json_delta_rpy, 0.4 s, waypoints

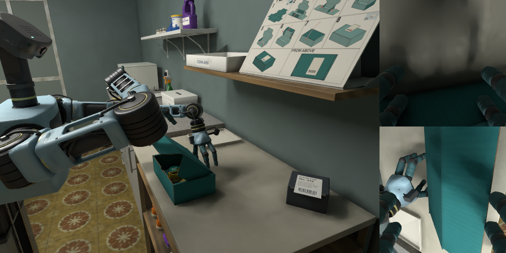R 438 -9 1116, 54 2 -84, -84 -2 -54, 96, tips 19 -56 131, 19 56 131, -19 56 131, -19 -56 131. L 625 -4 939, 7 -34 -94, 1 -94 35, 80, tips 18 48 131, 19 -48 131, -19 -48 131, -19 48 131. Base. Camera 243 -801 1403, 35 88 -33, 93 -38 -4

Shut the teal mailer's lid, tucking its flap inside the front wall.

{"right": {"position": {"x": 13.9, "y": 0.2, "z": -18.8}, "rotation": {"roll": 0.0, "pitch": -0.2, "yaw": 0.0}, "thumb": {"thumb_x": 0.0, "thumb_y": -0.2, "thumb_z": 0.5}, "index": {"index_x": 0.0, "index_y": -0.5, "index_z": -0.2}, "middle": {"middle_x": 0.0, "middle_y": 0.1, "middle_z": 0.0}, "ring": {"ring_x": 0.0, "ring_y": 0.4, "ring_z": 0.1}}, "left": {"position": {"x": 0.2, "y": -0.2, "z": -0.1}, "grip": 0.72, "thumb": {"thumb_x": 0.1, "thumb_y": 0.2, "thumb_z": 0.0}, "index": {"index_x": 0.0, "index_y": -0.4, "index_z": 0.0}, "middle": {"middle_x": 0.0, "middle_y": 0.1, "middle_z": 0.1}, "ring": {"ring_x": 0.0, "ring_y": 0.2, "ring_z": -0.2}}, "base": {"forward": 0.0, "left": 0.1, "turn_left": 0.0}}
